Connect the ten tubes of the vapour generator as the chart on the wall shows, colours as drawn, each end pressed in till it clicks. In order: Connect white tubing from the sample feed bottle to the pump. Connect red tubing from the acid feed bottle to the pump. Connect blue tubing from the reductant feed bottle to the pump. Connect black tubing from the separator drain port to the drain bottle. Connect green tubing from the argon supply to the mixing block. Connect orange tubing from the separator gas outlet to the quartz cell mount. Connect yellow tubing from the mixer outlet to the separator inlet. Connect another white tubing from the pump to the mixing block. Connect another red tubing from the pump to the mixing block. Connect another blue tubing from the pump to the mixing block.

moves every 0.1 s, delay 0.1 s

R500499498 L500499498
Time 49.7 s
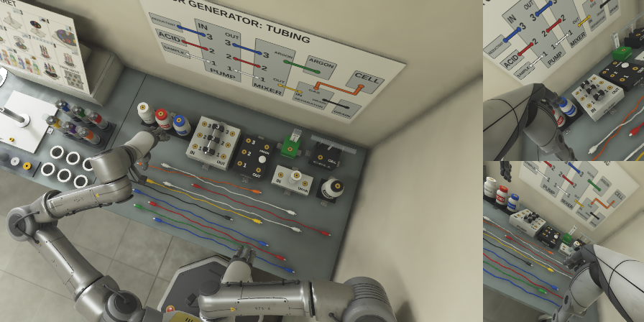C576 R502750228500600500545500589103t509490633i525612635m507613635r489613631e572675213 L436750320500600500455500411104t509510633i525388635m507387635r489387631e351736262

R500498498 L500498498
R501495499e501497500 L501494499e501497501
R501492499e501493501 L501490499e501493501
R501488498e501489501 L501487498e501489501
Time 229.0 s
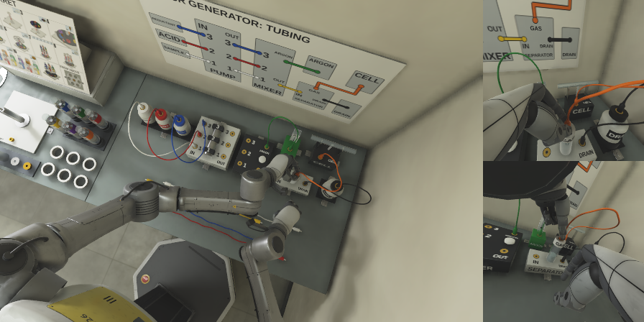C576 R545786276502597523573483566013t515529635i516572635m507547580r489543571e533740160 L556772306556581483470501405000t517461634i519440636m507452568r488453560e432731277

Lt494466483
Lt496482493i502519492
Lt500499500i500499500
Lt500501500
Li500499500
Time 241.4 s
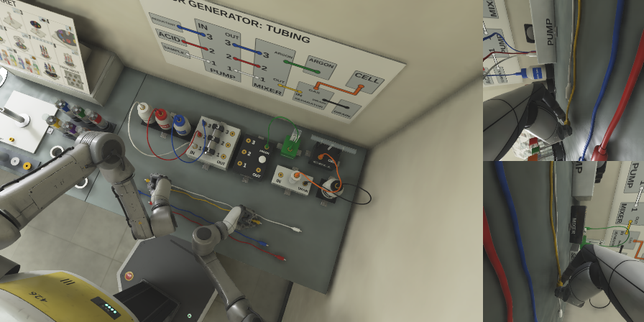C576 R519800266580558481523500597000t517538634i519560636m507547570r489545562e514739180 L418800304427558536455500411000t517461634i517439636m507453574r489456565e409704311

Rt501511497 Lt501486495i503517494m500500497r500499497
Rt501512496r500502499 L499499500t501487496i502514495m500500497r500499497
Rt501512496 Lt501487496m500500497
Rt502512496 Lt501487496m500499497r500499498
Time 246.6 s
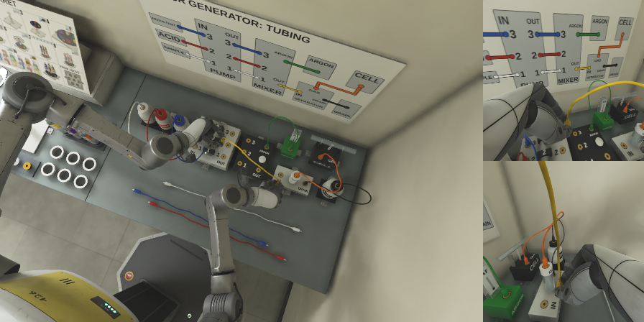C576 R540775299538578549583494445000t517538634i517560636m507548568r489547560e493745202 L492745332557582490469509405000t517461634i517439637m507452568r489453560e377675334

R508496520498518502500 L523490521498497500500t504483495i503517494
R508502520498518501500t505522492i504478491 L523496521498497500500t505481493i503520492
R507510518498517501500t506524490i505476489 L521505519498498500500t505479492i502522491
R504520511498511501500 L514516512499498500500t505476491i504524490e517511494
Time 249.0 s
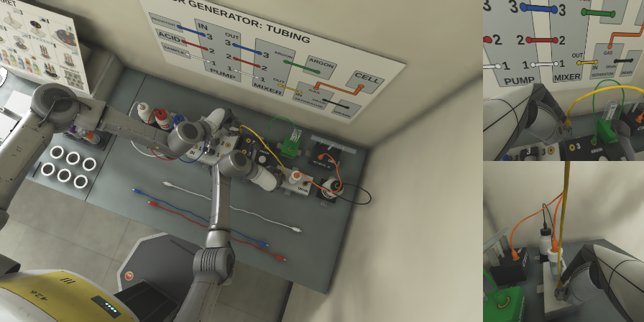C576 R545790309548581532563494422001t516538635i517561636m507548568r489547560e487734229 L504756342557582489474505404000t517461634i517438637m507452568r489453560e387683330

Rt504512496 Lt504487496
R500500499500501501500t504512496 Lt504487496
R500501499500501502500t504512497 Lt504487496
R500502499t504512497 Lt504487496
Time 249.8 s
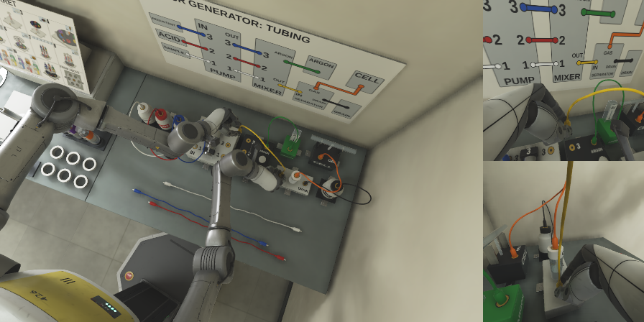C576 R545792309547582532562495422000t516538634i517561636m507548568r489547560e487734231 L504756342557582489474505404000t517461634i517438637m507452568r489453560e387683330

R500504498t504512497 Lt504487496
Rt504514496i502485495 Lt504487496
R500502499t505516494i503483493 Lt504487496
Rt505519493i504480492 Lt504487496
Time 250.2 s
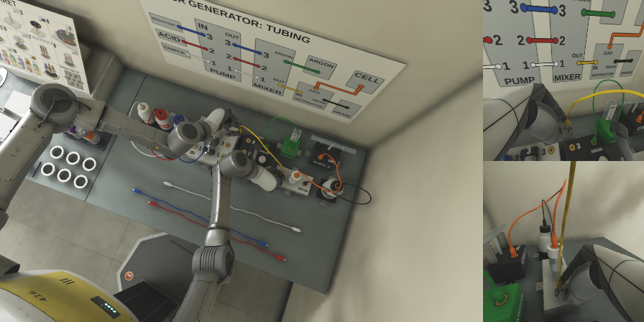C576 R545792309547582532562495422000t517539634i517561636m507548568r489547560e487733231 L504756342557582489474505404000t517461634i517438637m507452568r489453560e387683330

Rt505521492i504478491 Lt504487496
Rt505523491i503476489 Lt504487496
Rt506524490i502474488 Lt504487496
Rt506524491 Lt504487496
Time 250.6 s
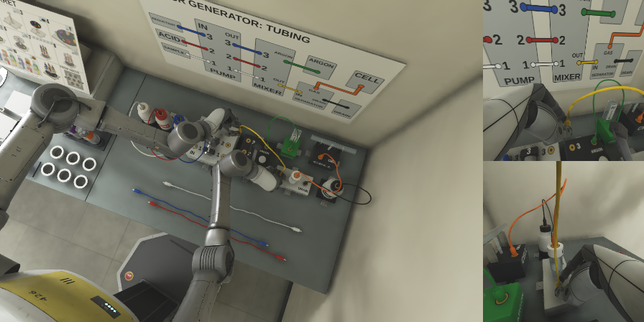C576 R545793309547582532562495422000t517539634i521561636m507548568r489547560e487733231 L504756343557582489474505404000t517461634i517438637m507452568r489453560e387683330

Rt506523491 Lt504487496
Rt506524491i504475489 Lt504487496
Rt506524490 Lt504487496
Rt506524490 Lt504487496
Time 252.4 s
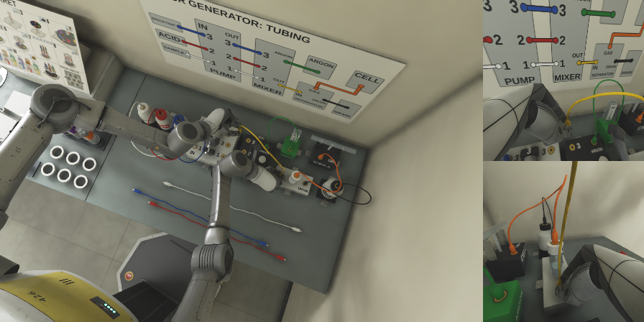C576 R545794309547582532562494422000t517540634i518561636m507548568r489547560e486733232 L504756342557582489474505404000t517461634i517438637m507452568r489453560e388683329

Rt504533484 Lt505488496
R500506497500500501500t504533484 Lt505488496
Rt504533484 Lt505487496
Rt504533484 Lt505487496
Rt504533484 Lt505487496
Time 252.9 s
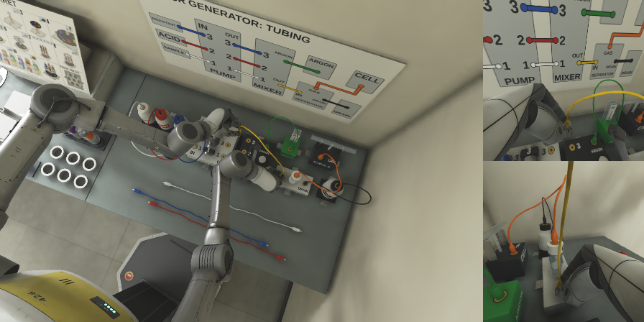C576 R545794309547582532562494422000t517540634i518561636m507548568r489547560e486733232 L504756342557582489474505404000t517461634i517438637m507452568r489453560e388683330

R500503498t504533484 Lt505487496i502514495
R501501498t504533484 Lt505487496
R501501498t504533484 Lt505487496
R500501498t503526489i505472487 Lt505487496
Rt501509497i502490497 Lt505487496
Rt500499500i500501500 Lt505487496
Lt505487496
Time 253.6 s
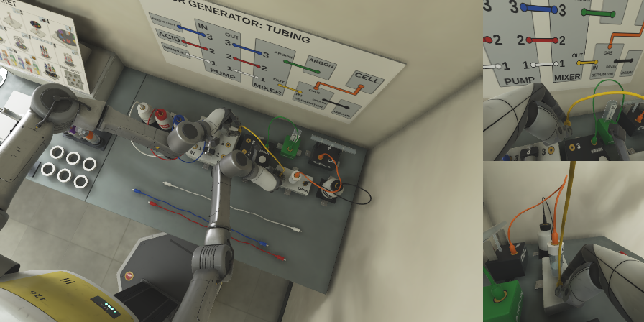C576 R545794309547582532562495422000t517539634i518561636m507548568r489547560e486733232 L504756342557582489474505404000t517461634i517439637m507452568r489453560e387683330

Ri499501500 Lt505487496
Rt500500499 Lt505487496
Rt500498500i500503500 Lt505487496
Rt499494500i499507499m500499503r500499503 Lt505487496
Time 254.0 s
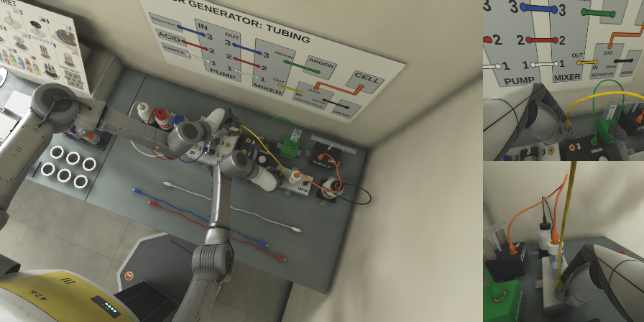C576 R545795309547583532562495422003t516537634i517563636m507548568r489547560e486733232 L504756343557582489474505404000t517461634i517439637m507452568r489453560e387683330

Rt498490500i499510498m500499505r500497506 Lt505487496
Rt499493500i499507499m500497506r500497507 Lt505487496
Rt500498500m500500507r500498507 Lt505487496
Ri500500501r500500505 Lt505487496
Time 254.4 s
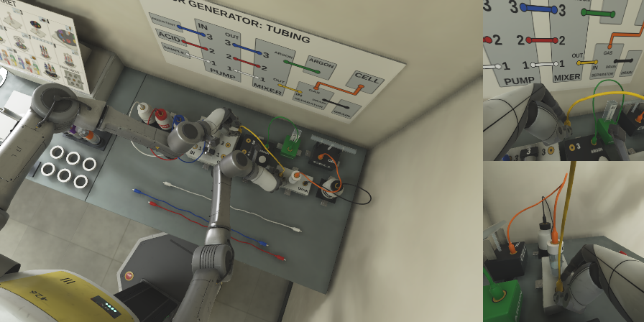C576 R545795309547583532562495422014t515528634i516572635m507546573r489544567e486733232 L504756342557582489474505404000t517461634i517439637m507452568r489453560e387683330

Rm499501505 Lt505487496
Rr500500502 Lt505487496
Lt505487496
Rm500500502 Lt505487496
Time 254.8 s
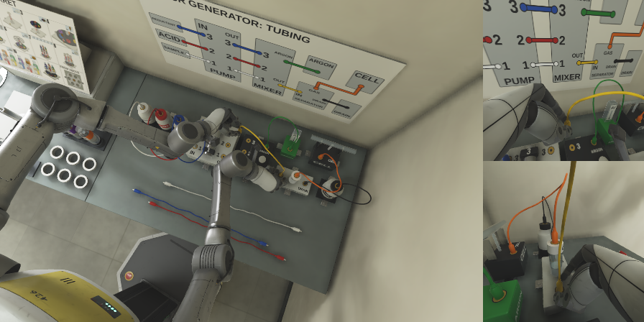C576 R545795309547583532562495422013t515530634i517572636m507547580r489543571e486733232 L504756342557582489474505404000t517461634i517439637m507452568r489453560e387683330

Lt505487496
R499497498 Lt505487496
R494488495 Lt505487496
R489480490500499500500 Lt505487496
R489480484497494499500 L500499498t505487496
R493484478494489499500 L501500497t505487496
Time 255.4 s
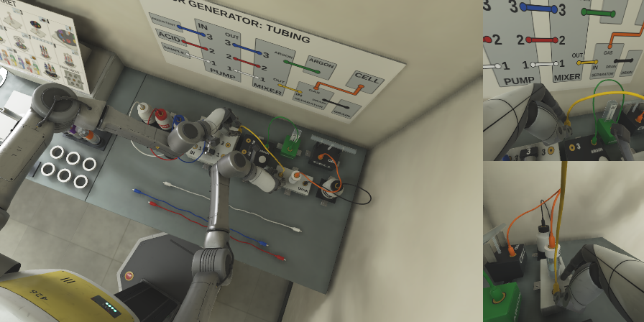C576 R542789307546583532564494423013t515530634i517572636m507547580r489543571e486738224 L504756343557582489473505404000t517461634i517439637m507452568r489453560e387683330

R497491475493486499500e511515464 L504506492t505487496
R499497476493486498500 L507511488t505487496
R500500485495490499500 L506508491t505487496
L502502496t505487496
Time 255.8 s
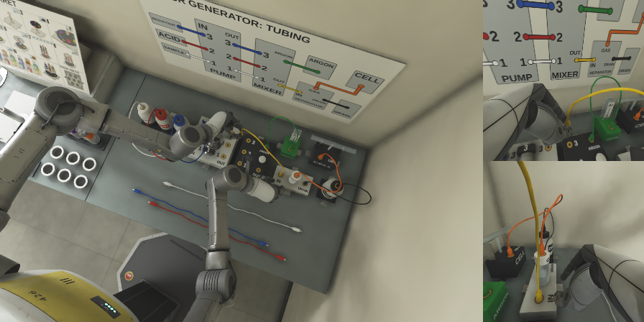C576 R540786297541585532577486438013t515530634i517572636m507547580r489543571e489743210 L506759339557582489473505404000t517461634i517439637m507452568r489453560e390687328

Lt505487496
R499499500 Lt505487496
Lt505487496
Lt505487496
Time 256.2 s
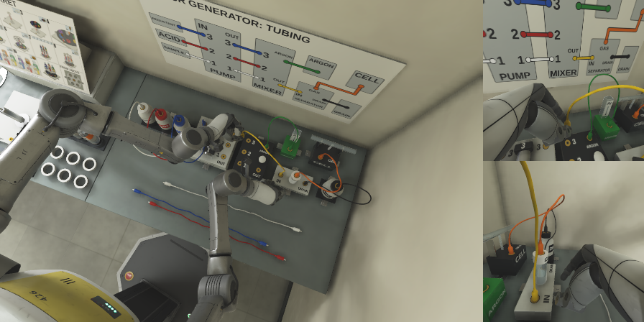C576 R540786297541586532578486439013t515530634i517572636m507547580r489543571e490743210 L507760339557582489474505404000t517461634i517439637m507452568r489453560e390687328

R500499498 Lt505487496
L500499498t505487496
Lt505487496
L500499499t505487496
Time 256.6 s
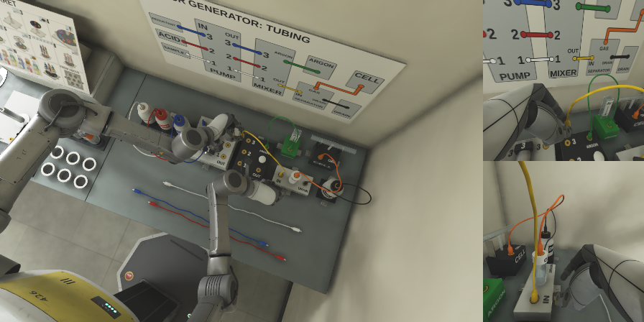C576 R540786297541586532578486439013t515530634i517572636m507547580r489543571e490743210 L507760339557582489474505404000t517461634i517439637m507452568r489453560e390687328

Lt505487496
Lt505487496
Lt505487496e498508497
L500499498t505487496e491526491
Lt505487496e487541484
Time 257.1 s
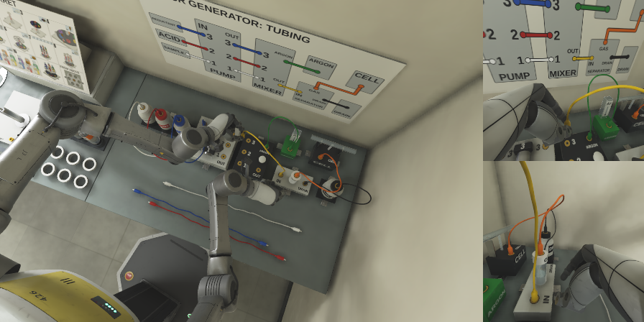C576 R540786297541586532578486439013t515530634i517572636m507547580r489543571e490743210 L507759339557582489473505404000t517461634i517439637m507452568r489453560e388691326

Lt505486496i502515495e487546479
L499499499t506484495i503517494e490546475
Lt506481494i504520493e494545470
Lt506479493i504522491e498544467
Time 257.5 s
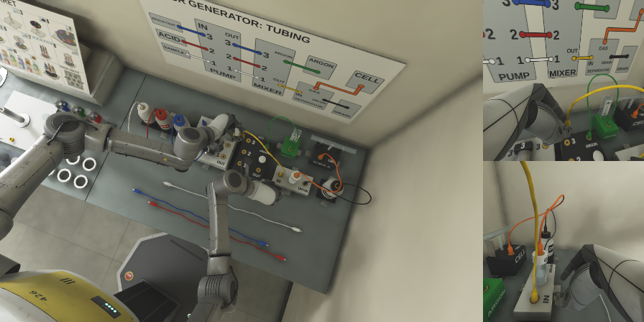C576 R540786297541586532578486439013t515530634i517572636m507547580r489543571e490743210 L507759339556582488473505404000t517461634i518439637m507452568r489453560e383710316

Lt506477491i504525489e502542463
Lt506475490i503528487e506539460
Lt507475490e511535458
L500499499t507475490i505526488e516532456
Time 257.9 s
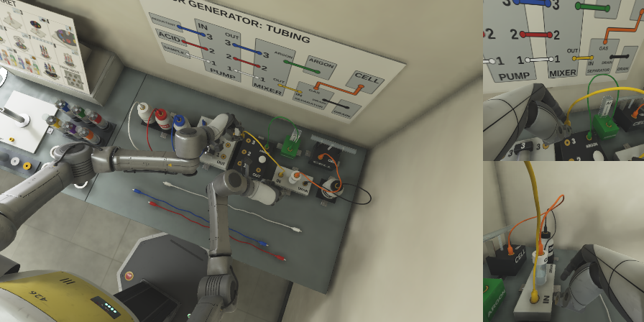C576 R540786297541586532578486439013t515530634i517572636m507547580r489543571e490743210 L507759339556582488473505404000t517461634i517439636m507452568r489453560e385727300

Lt507475490e520528454
Lt507475490e524522453
L500499498t507475490e528517452
L500499498t507475490e524510463
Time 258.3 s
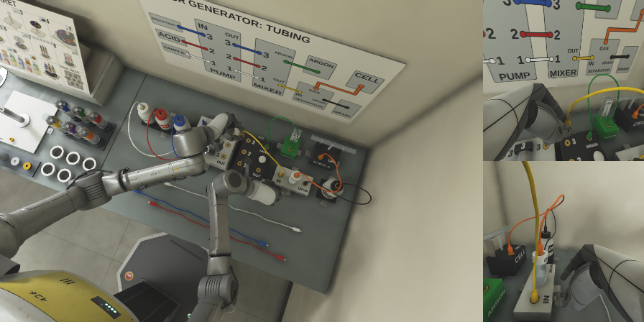C576 R540786297541586532578486439013t515530634i517572636m507547580r489543571e490743210 L507759339557582488473505404000t517461634i517439636m507452568r489453560e394737280

L500499498t507475490e514504482
L500499499t507475490
Lt506481493i503520492
Lt506488496i502513495
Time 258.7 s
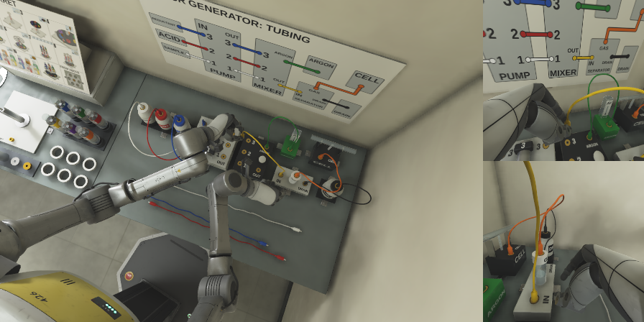C576 R540786297541586532578486439013t515530634i517572636m507547580r489543571e490743210 L507760339557582489473505404000t517461634i517439636m507452568r489453560e397739275

Lt506488496i502513496
R499499495499498499500 L501500496t506488496
R500499486496491499500 L505506491t506487496e499498504
R501499478493486499500 L508512486t506488496e497498507
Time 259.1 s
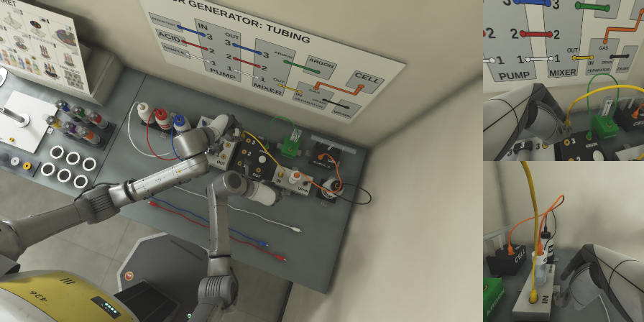C576 R540786294539586532581483444013t515530634i517572636m507547580r489543571e491744206 L508761337557582489473505404000t517461634i517438637m507452568r489453560e397738275

R501498476492484499500 L508514485t506488496e497498507
R500498476492483499500 L508514485t506488496e499498506
R500499476491483498500 L508514486t506488496e500497506
R500499477491484498500 L508514485t506488496e501497506
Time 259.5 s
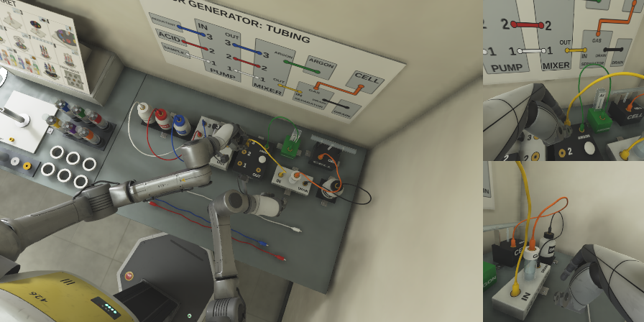C576 R541786284534589530592476469013t515530634i517572636m507547580r489543571e497746189 L512768331556582489474505404000t517461634i517438637m507452568r489453560e395738277

R500499477492484499500 L508514485t506488496e502497505
R500499477492484499500 L508514486t506488497e504497502
R500499476492484499500 L508514485t506488497e507499497
R500499476492483499500 L508514485t506488496i502514495
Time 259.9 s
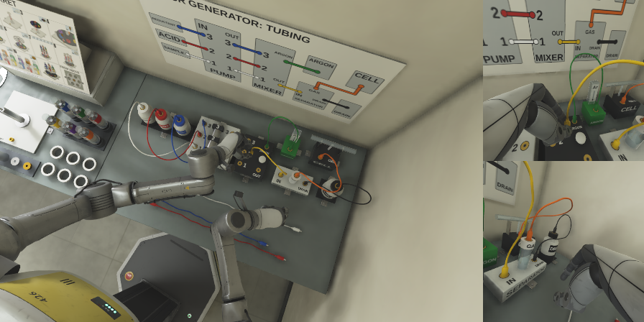C576 R541786274528592525596472495013t515530634i517572636m507547580r489543571e505744174 L516774325557582489474505404000t517461634i517438637m507452568r489453560e397737277

R500499477492483499500 L508514485t506488496
R500499480493486499500 L508514485t506488496
R499499486495490499500e515490483 L508515484t506487496e509498496
R499499492497494500500 L508516485t506487496e508496503
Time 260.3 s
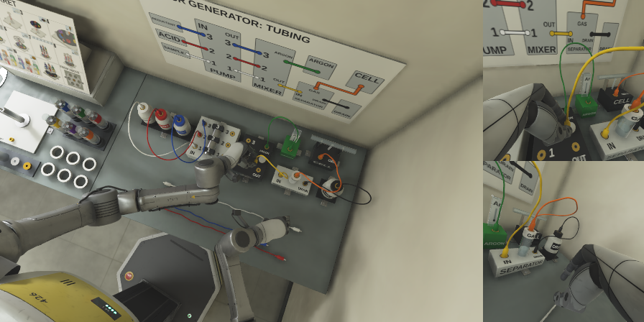C576 R541786265525594521594471518013t515530634i517572636m507547580r489543571e512739162 L520781318557582489473505404000t517461634i517439636m507452568r489453560e400738273

R499498497 L507517488t506486496i502515495e508495505
L504514491t506487496i502514495e506495504
L501506496t506487496
L499500499t506488496
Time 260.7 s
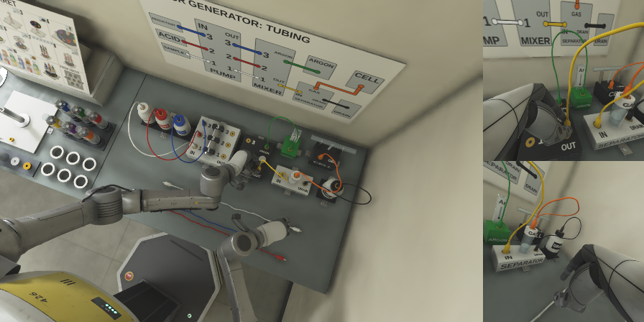C576 R541786264524595521594472520013t515530634i517572636m507547580r489543571e513738161 L523787315557582489474505404000t517461634i517439636m507452568r489453560e402736274

Lt506488496
Lt506487496
Lt506487496
Lt506487496
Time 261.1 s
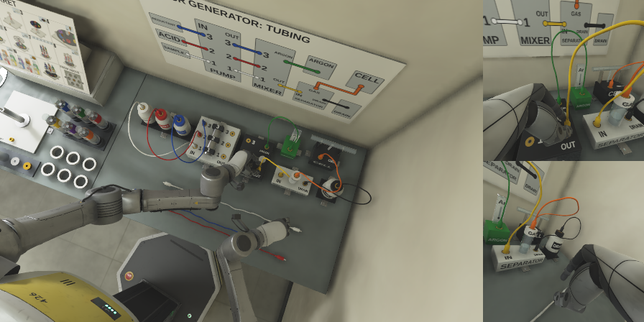C576 R541786264524595521594472520013t515530634i517572636m507547580r489543571e513738161 L523787315557582489473505404000t517461634i517439636m507452568r489453560e402736274

L498499501t506487496
R498499501 Lt506487496
Lt506487496
R499499500 Lt506487496
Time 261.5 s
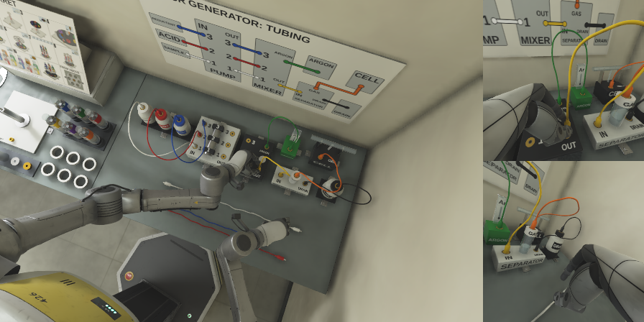C576 R541786265524595521594472520013t515530634i517572636m507547580r489543571e513739161 L523787315557582489473505404000t517461634i517439636m507452568r489453560e402736275

Lt506487496
Lt506487496
L498501500501500500500t506487496
L498503499502500500500t506487496e501498504
L498503499t506487496e500497507
L498502500501500500500t506487496e501497507
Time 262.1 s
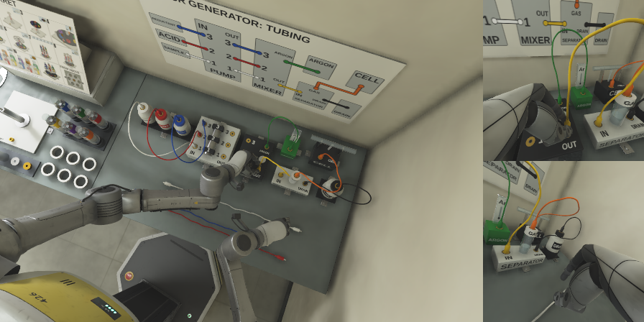C576 R541786265524595521594472520013t515530634i517572636m507547580r489543571e513739161 L522788315557582490473507404000t517461634i517439636m507452568r489453560e402736276

L498503501t506487496e502498504
L499503500t506487496
L499503500t506487496
L498504500t506486496
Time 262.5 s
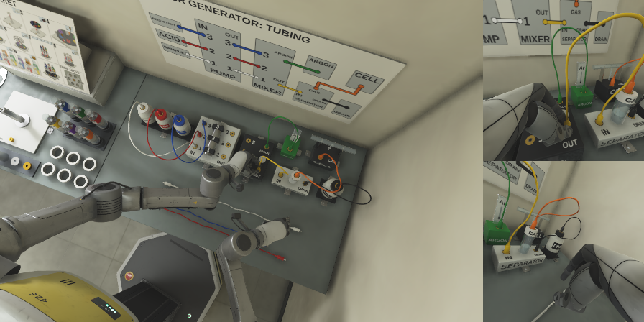C576 R541786265524595521594472520013t515530634i517572636m507547580r489543571e513739161 L522790315556582491473507404000t517461634i517439636m507452568r489453560e402736277

Lt506484495i503517494
Lt506481494i503520493
L499502500t507479492i504522491
Lt507478492i505525490
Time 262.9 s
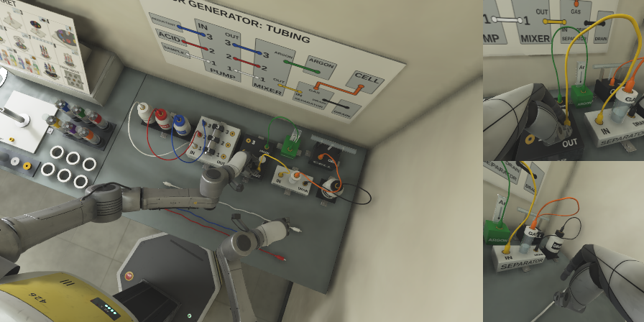C576 R541786265524595521594472520013t515530634i517572636m507547580r489543571e513739161 L522790315557582491473508404000t517460634i517438637m507452568r489453560e402736276

Lt507476490i505528488
Lt507476490i505527488
Lt507476490
Lt507476491
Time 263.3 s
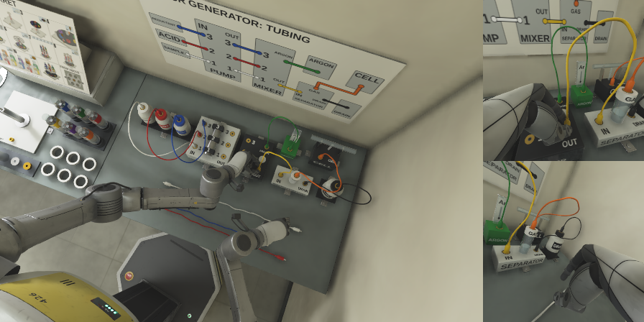C576 R541786265524595521594472520013t515530634i517572636m507547580r489543571e513739161 L522790315557582491473508404000t517460634i518438637m507452568r489453560e402736276

Lt507476491
Lt507476491
L499502500t508468485i507535482
L499503500t508466484i507537481
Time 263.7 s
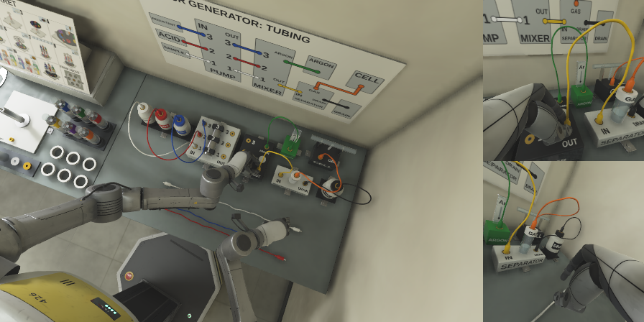C576 R541786265524595521594472520013t515530634i517572636m507547580r489543571e513739161 L522790315557582491473507404000t517460634i518439637m507452568r489453560e402736276

L499505500t508466483
L498506500t508466483
L498507500
L498508500t508468485i508538480
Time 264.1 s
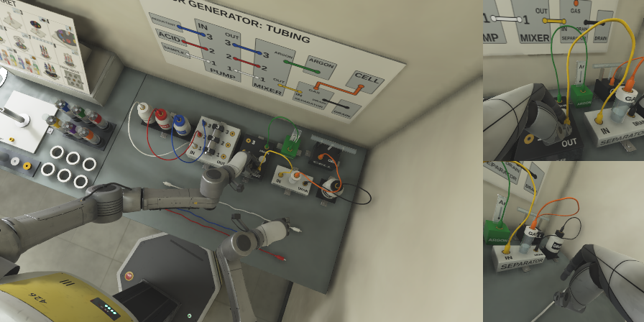C576 R541786264524595521594472520013t515530634i517572636m507547580r489543571e513739161 L522791315557582491473508404000t517459634i517438637m507452568r489453560e403736276

L498509500
L499510500e503497502
L499508500e503496506
Le503496505
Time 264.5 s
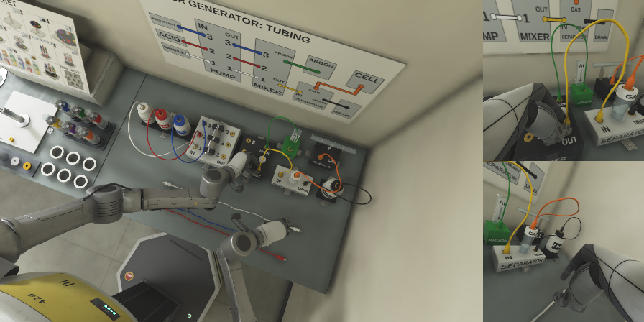C576 R541786264524595521594472520013t515530634i517572636m507547580r489543571e513739161 L522792315557582491473508404000t517459634i517438637m507452568r489453560e403735277

Lt504467484i508538479
L499508501t504467484
Lt504467484
Lt504467484
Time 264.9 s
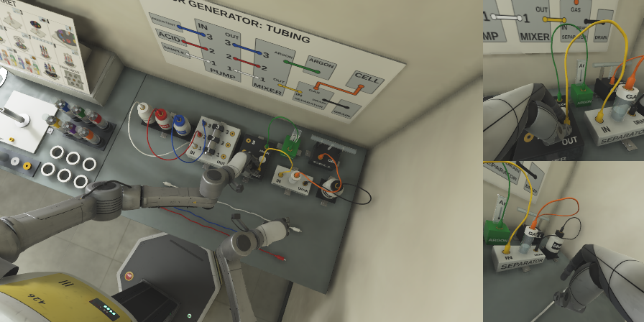C576 R541786264524595521594472520013t515530634i517572636m507547580r489543571e513739162 L522792315557582491473508404000t517459634i517438637m507452568r489453560e403734278

L499508500t504467484
L499506500t504467484
L499502500t504467484
L499501499t504467484
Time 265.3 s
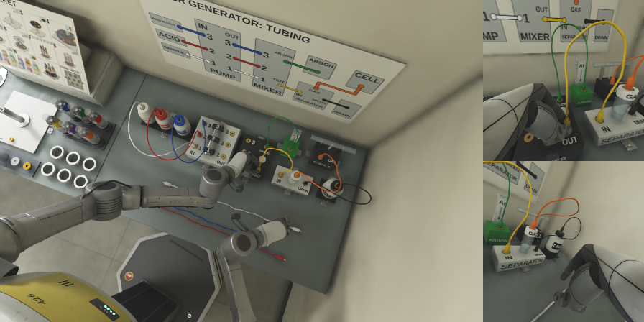C576 R541786265524595521594472520013t515530634i517572636m507547580r489543571e513739162 L522792315557582491473508404000t517460634i517439636m507452568r489453560e403734278

Lt504468485i507536481
Lt501484494i503518493
Lt500499500i500499500
Lt500501500
hold
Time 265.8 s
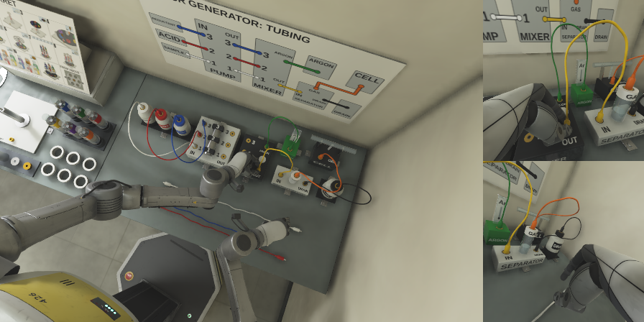C576 R541786265524595521594472520013t515530634i517572636m507547580r489543571e513739161 L522792315557582491473508404000t517461634i517437637m507452568r489453560e403734278

Lt500501500i500500499
Lt500501500i500499500
Lt499505499i499495499m500500501r500501501
Lt499509500i499491499m500501505r500502505
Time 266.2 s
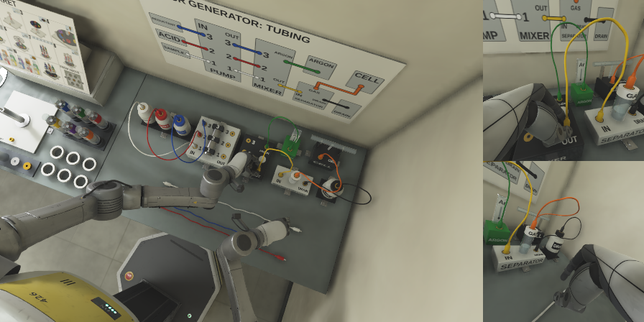C576 R541786265524595521594472520013t515530634i517572636m507547580r489543571e513739161 L523792315556582491473507404003t516463634i517435637m507452568r489453560e403735278

Lt498509500m500501504r500501506
L499499500t499505501i499496500m500501508r500501506
Lt500501500m500500505r500501506
Li500501500m500499504
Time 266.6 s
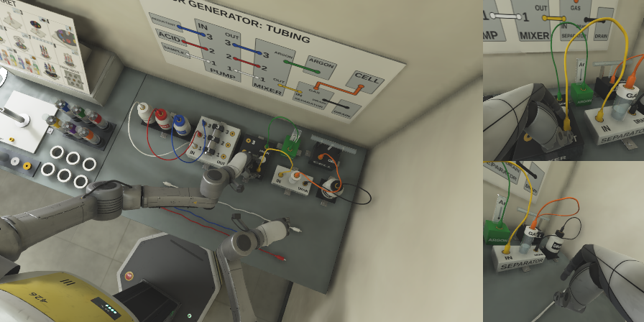C576 R541786265524595521594472520013t515530634i517572636m507547580r489543571e513739161 L523792315556582491473507404014t515471634i516427636m507453575r489455567e403734278

Lm500500502r500501503
Lm499500502
Lm499500502
Lm500500502r500500501
Lt500500501m500500502
R499499499496497498500 L498497500
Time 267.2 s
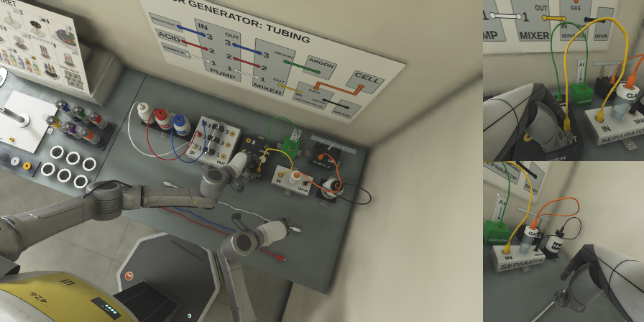C576 R541786265524595521594472520013t515530634i517572636m507547580r489543571e513739161 L523792315556582491473507404014t515471634i516428636m507453579r489457571e403734278

R499500498491493495500 L496495500
R499500498488491493500 L495494500
R498500498486491492500 L495494500
R498501498486490493500 L495494500
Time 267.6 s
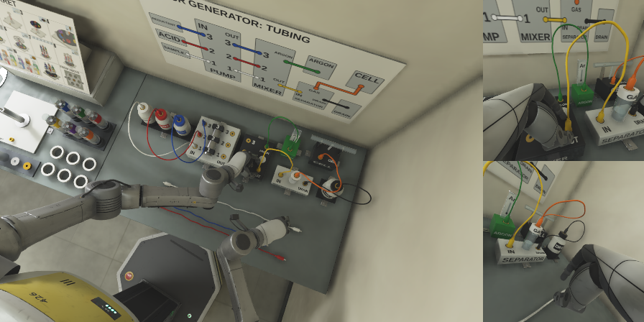C576 R541787264530595510589468534013t515530634i517572636m507547580r489543571e517737163 L521791315556582491473507404014t515471635i516428636m507453580r489456571e401735279

R499501498486490493500 L495494501
R499501498487491493500e512494509 L495494500
R498500498487491493500 L496494500t500500499
R498501498486490493500 L496494500
